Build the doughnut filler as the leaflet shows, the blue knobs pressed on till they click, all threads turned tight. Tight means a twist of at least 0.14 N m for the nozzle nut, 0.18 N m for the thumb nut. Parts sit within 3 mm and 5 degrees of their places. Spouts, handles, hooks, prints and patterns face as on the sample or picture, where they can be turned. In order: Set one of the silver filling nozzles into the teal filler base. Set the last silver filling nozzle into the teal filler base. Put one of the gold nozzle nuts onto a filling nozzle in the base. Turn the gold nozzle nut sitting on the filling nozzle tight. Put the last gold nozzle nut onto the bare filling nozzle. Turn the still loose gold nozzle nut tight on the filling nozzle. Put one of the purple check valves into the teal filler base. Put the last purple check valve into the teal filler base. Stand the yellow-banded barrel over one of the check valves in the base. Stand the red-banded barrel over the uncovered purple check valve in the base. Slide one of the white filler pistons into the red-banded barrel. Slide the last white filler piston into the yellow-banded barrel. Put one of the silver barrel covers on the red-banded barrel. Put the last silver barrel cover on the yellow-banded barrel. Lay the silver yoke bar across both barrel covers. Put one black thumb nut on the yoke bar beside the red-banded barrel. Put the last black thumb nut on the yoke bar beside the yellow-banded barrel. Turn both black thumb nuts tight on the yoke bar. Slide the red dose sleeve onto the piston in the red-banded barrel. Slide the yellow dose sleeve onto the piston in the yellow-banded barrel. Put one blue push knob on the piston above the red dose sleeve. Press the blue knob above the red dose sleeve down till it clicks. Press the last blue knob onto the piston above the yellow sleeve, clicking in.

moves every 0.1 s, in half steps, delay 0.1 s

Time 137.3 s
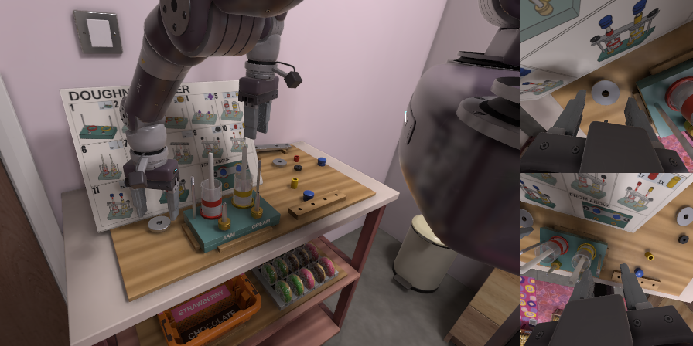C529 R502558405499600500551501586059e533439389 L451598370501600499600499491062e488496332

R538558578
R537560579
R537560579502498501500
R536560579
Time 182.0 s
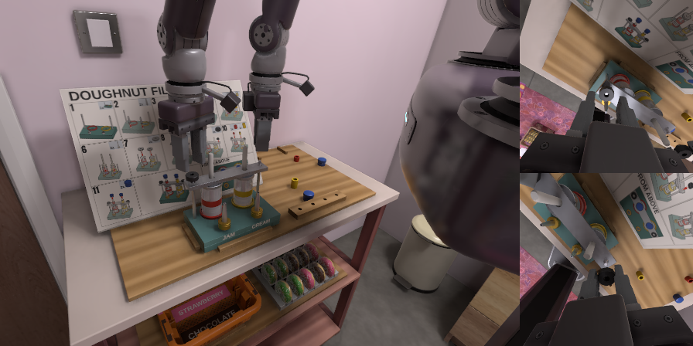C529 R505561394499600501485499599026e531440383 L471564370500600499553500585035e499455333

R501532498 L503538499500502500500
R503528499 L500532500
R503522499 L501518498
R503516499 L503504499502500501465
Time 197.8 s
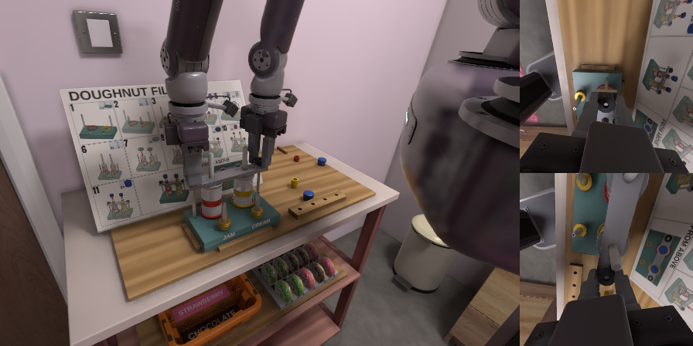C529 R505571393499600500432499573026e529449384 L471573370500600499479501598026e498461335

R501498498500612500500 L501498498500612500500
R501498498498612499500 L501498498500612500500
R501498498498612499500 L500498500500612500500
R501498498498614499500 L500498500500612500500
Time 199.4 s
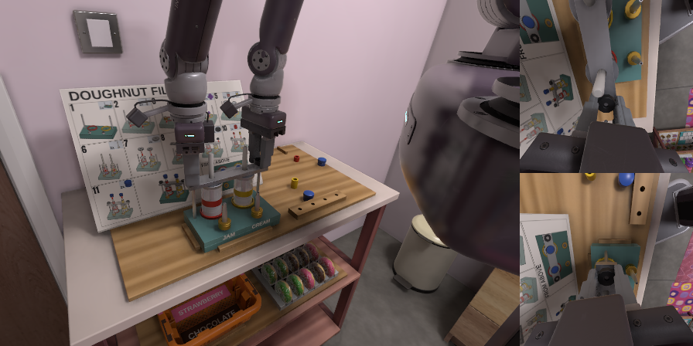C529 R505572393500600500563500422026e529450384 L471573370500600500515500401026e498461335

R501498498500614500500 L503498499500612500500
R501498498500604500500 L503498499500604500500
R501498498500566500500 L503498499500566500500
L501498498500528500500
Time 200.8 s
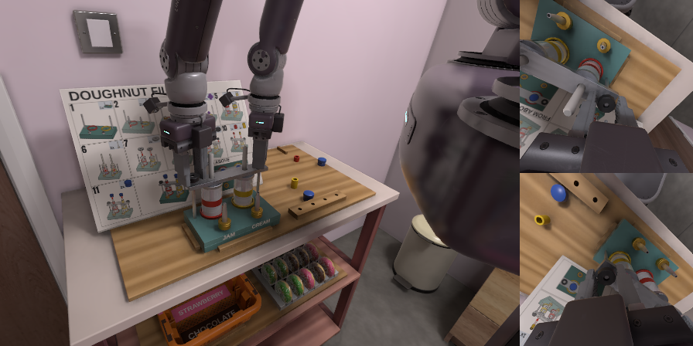C529 R504572393500600500488500401032e529450384 L471573370500600500439500420032e498461335

R503498499500412500500 L501498498500412500500
R501500498500390500500 L501498498500390500500
R501498498500388500500 L501498498500388500500
R501498498500388500500 L501498498500388500500
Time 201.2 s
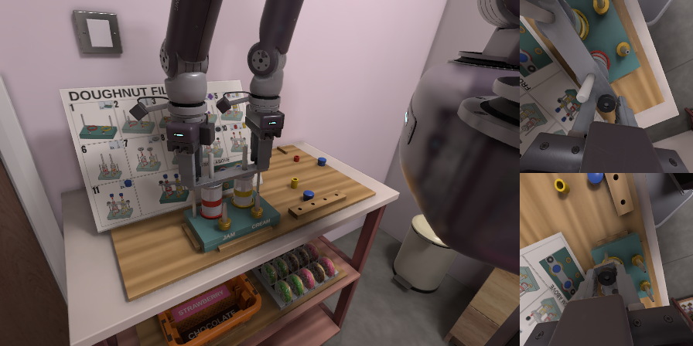C529 R504572394500600500556500417032e529450384 L471573370501600500506500400032e498461335

R501498498499386502500 L503498497500386500500
R501498498499386502500 L503498499500386500500
R503498499500386500500 L501498498500386500500
R503498499502386501500 L501498498500386500500
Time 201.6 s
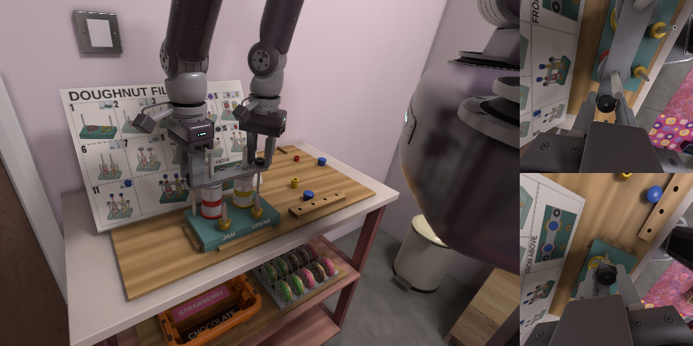C529 R504572393499600500597501475032e529450384 L471573370501600500571499430032e498461335

R501498498500386500500 L501498498500388500500
R501498498500386500500 L503498499500386500500
R501498498500388500500 L503498499500388500500
R503498499500388500500 L501498498500388500500
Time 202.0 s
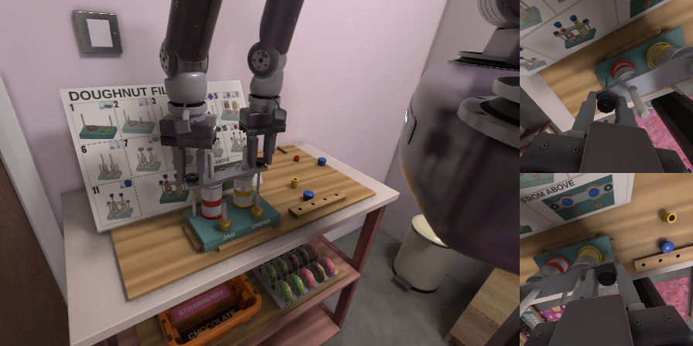C529 R504572393499600500584501555032e529450384 L471573370500600500600500505032e498461335

R503498499500386500500 L501498498500386500500
R501498498502388501500 L501500498500388500500
R501498498502388501500 L501498498500388500500
R502498496500388500500 L502498496500388500500
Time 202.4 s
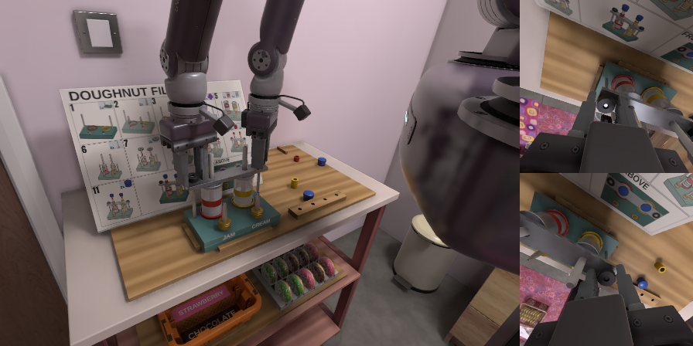C529 R504572394499600500516500599032e529450384 L471573370501600499564500577032e498461335

R503500499500388500500 L503498499500386500500
R503500499500388500500 L503498499502388501500
R503498499500386500500 L501498498502386501500
R501498498502386501500 L501498498500386500500
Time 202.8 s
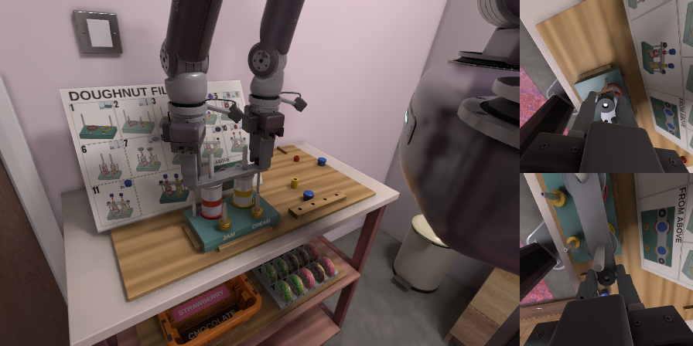C529 R505572393500600500431500573032e529450384 L471573370500600500478500597032e498461335

R501498498502384501500 L501498498500386500500
R501498498500386500500 L503498499500388500500
R501498498500386500500 L503498499500386500500
R501498498500388500500 L501498498500388500500
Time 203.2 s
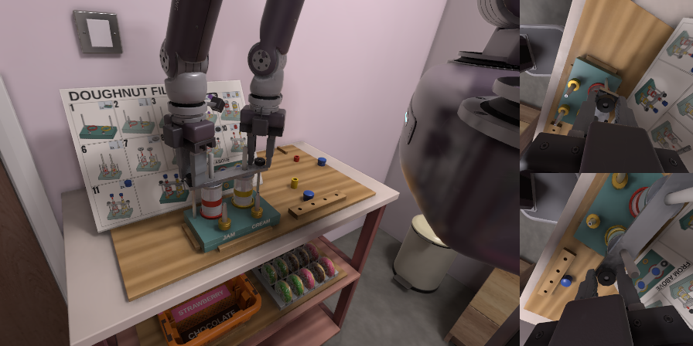C529 R505572393500600500400500498032e529450384 L471573370501600499413501549032e498461335

R501498498500386500500 L501498498500386500500
R501498498500388500500 L501498498502388501500
R503498499499396502500 L501498498501396503500
R503498499499432502500 L502498496500432500500
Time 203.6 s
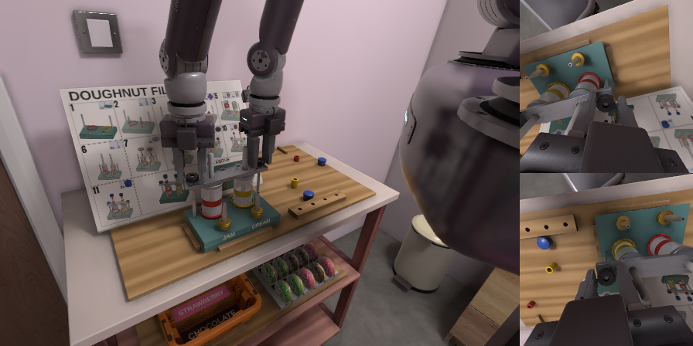C529 R505572393500600500433500426032e529450384 L471573370500600500404500471032e498461335

L503498497500472500500
R501498498502496501500
R501498498502500501468 L503498499500500500468
L501498498
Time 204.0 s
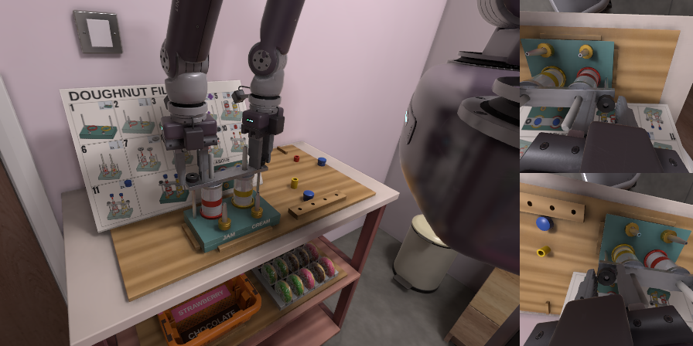C529 R505572393499600500442500419027e529450384 L471573370500600500409500459027e498461335

hold
hold
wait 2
R501498498500546500500 L501498498500546500500
R501498498500592500500 L501498498500592500500
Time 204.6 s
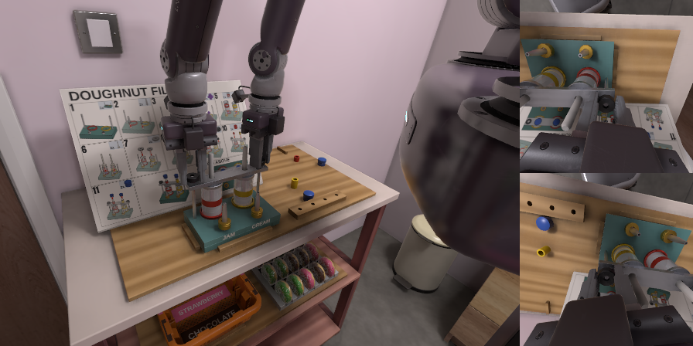C529 R505572393499600500432500427026e529450384 L471573370500600500404500471027e498461335

R501498498500610500500 L501498498500612500500
R501498498498614499500 L501498498500614500500
R501498498498614499500 L501498498500614500500
R501498498500614500500 L501498498500614500500
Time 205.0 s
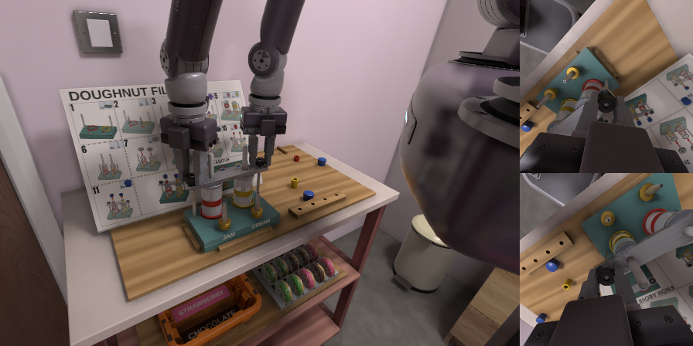C529 R505572393500600500400500499026e529450384 L471573370500600500414500550027e498461335

R501498498500614500500 L501498498500614500500
R501498498500614500500 L501498498500614500500
R501498498500614500500 L501498498500614500500
R501498498500612500500 L501498498500612500500
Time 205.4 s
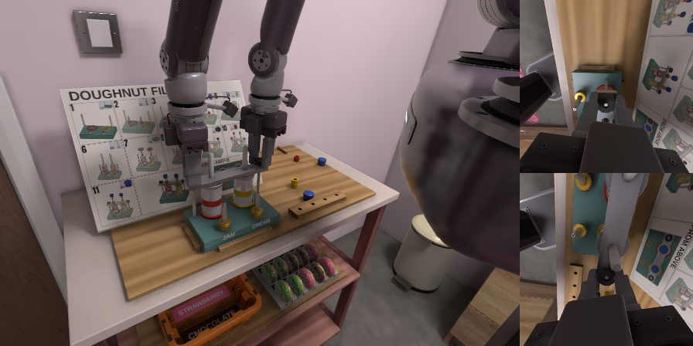C529 R505572393499600500425499566026e529450384 L471573370501600500469500595027e498461335

R501498498500612500500 L501498498500612500500
R501498498500614500500 L501498498499614502500
R501498498498614499500 L501498498499614502500
R501498498498614499500 L501498498500612500500
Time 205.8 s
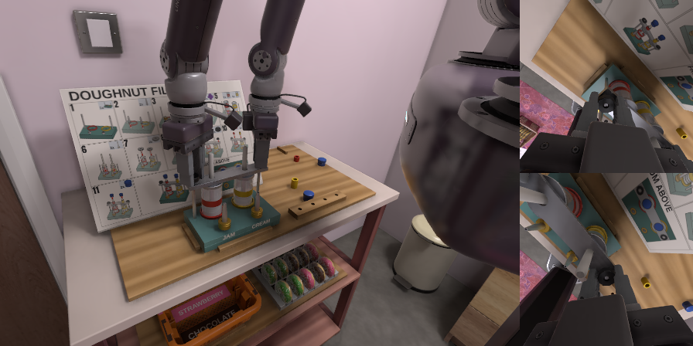C529 R505572393500600500508500600026e529450384 L471573370500600500558500581027e498461335

R501498498500612500500 L501498498500612500500
R501498498500612500500 L501498498500614500500
R501498498499612502500 L501498498500612500500
R501498498499614502500 L501498498500612500500
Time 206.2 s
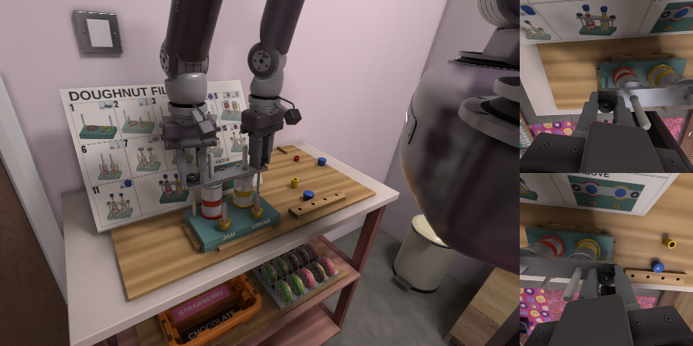C529 R505572393500600500579500562026e529450384 L471573370501600500599499513027e498461335

R501498498499614502500 L501498498500614500500
R501498498499612502500 L501498498500612500500
R501498498499614502500 L501498498499614502500
R501498498499614502500 L501498498499614502500
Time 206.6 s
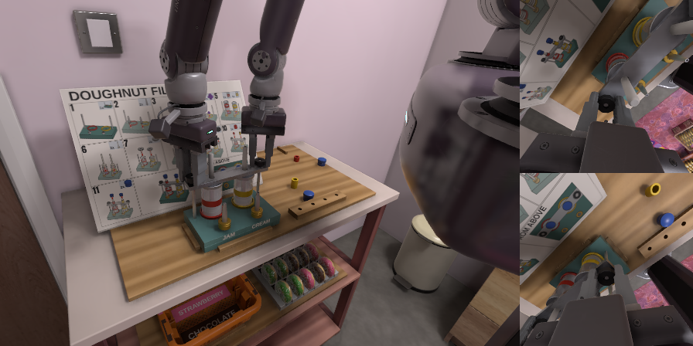C529 R505572393500600500599500484026e529450384 L471573370501600500577499436027e498461335

R501498498499614502500 L501498498500614500500
R501498498499614502500 L501498498500614500500
R501498498500614500500 L501498498500614500500
R501498498500612500500 L501498498500612500500
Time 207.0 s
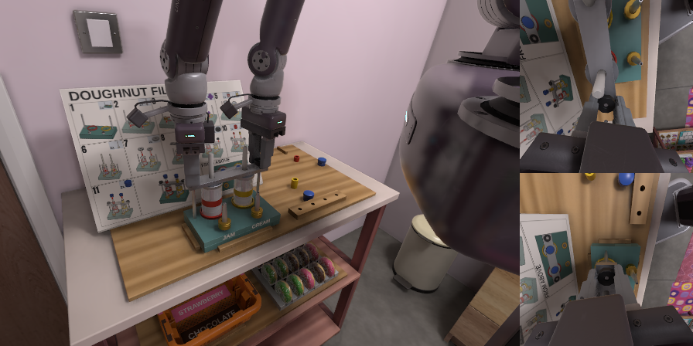C529 R505572393500600500563500422026e529450384 L471573370501600500514500401027e498461335

R501498498500612500500 L501498498500612500500
R501498498500606500500 L501498498500608500500
R501498498500568500500 L501498498500568500500
R501498498500526500500 L501498498500526500500
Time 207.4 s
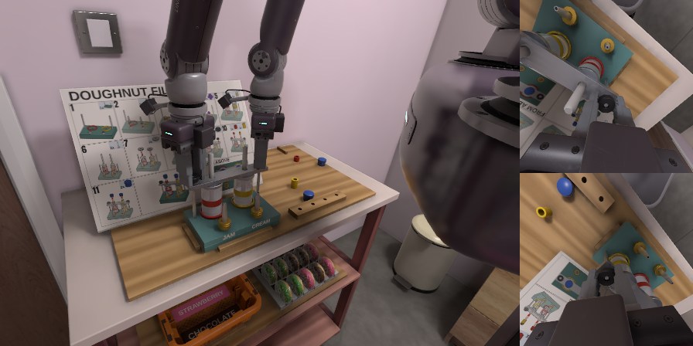C529 R505572393499600500488500401026e529450384 L471573370500600500439500421027e498461335

hold
hold
R501498498500500500510 L501498498500498500510
R501498498500500500506 L501498498500498500506
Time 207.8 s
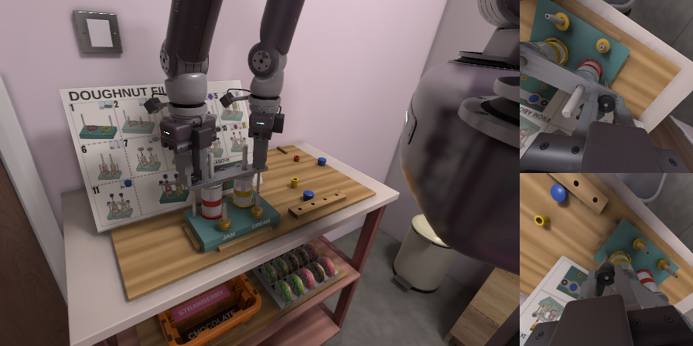C529 R505572393499600500486500401031e529450384 L471573370501600500437500422027e498461335

hold
hold
R503498499500492500500 L503498499500492500500
R503498499500454500500 L503498499500456500500
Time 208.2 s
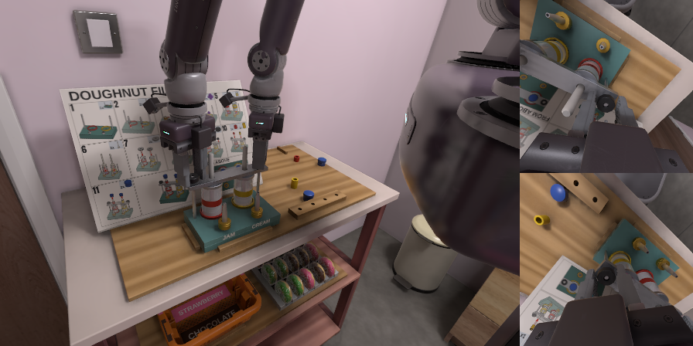C529 R504572393500600500488500401032e529450384 L471573370501600500440500420033e498461335

R503498499500414500500 L501498498500414500500
R501498498500392500500 L501500498500392500500
R501498498500388500500 L501500498500390500500
R501500498500388500500 L503498499499388502500
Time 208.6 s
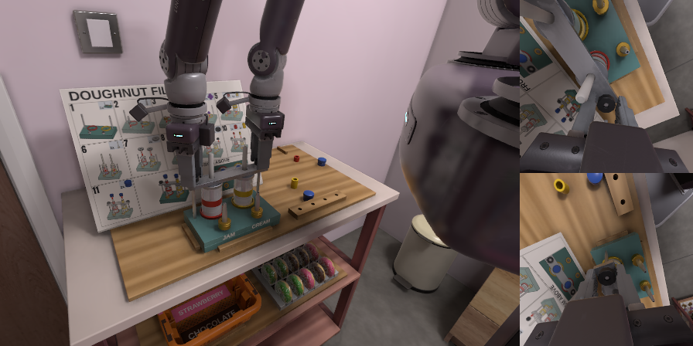C529 R504572394500600500547500412032e529450384 L471574370501600500495500400033e497461335

R501500498500388500500 L503498499499388502500
R503498497500390500500 L501498498500388500500
R503498497500388500500 L501498498500388500500
R501498498500388500500 L501498498500388500500
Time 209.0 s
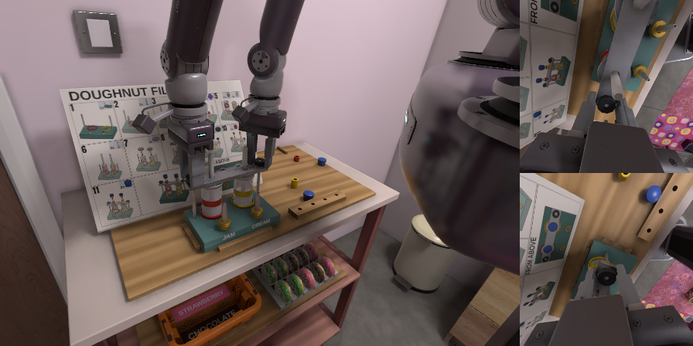C529 R505572393500600500596500474032e529450384 L471574370500600499570499429033e498461336

R501498498500388500500 L503498499502388501500
R503498499500388500500 L501498498502388501500
R503498499500386500500 L502498496500388500500
R501498498500386500500 L502498496500388500500
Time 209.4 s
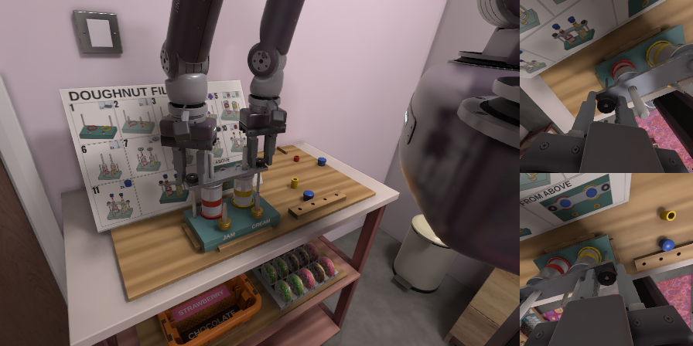C529 R505572393500600500585500552032e529450384 L471574370500600500600500502033e498461336

R501498498500388500500 L503498499500386500500
R501498498500388500500 L503498499500386500500
R503498499500386500500 L501498498500386500500
R503498499500388500500 L501498498502390501500
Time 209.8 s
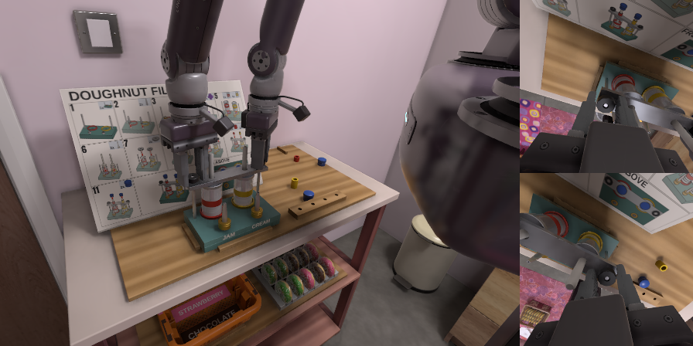C529 R504572393500600500510500600032e529450384 L471574370500600499559501581033e498461336

R503500499500388500500 L501498498502388501500
R501498498500388500500 L503498499500388500500
R501498498500388500500 L501498498500386500500
R501498498502386501500 L501498498502386501500
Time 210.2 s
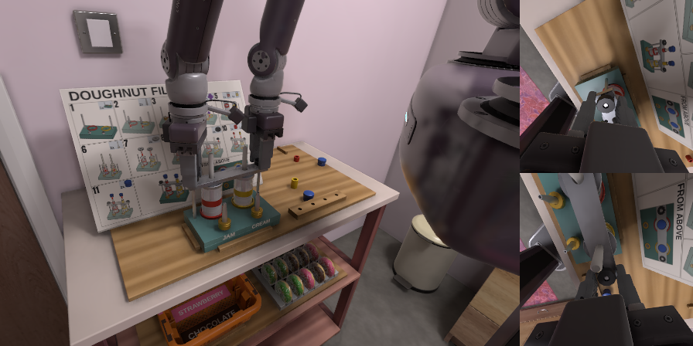C529 R505572393500600500434500575032e529450384 L471573370500600499481501598033e498461336

R501500498502388501500 L501498498502388501500
R501498498500388500500 L503498499500388500500
R503498499500394500500 L503498499500394500500
R503498499499434502500 L501498498502434501500
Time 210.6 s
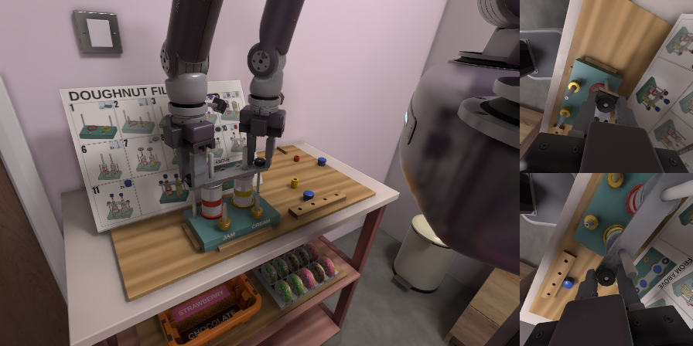C529 R505572393500600500400500504032e529450384 L471573370500600499416501554033e498461336

R501498498500476500500 L501498498502476501500
R501498498500496500500
R501498498500500500468 L501498498500500500468
hold
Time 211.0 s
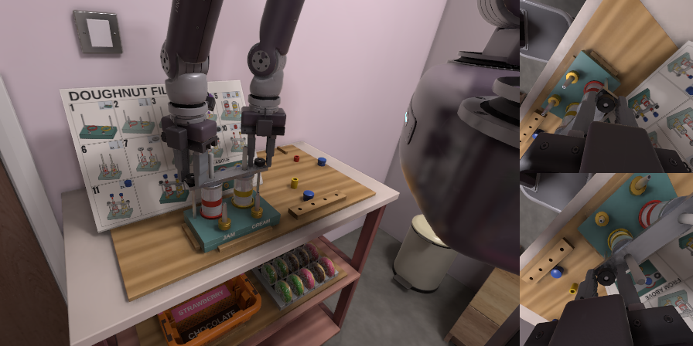C529 R505572393500600500400500493027e529450384 L471573370500600500411500545028e498461336

hold
hold
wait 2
R501498498500542500500 L501498498500544500500
R501498498500586500500 L501498498500586500500
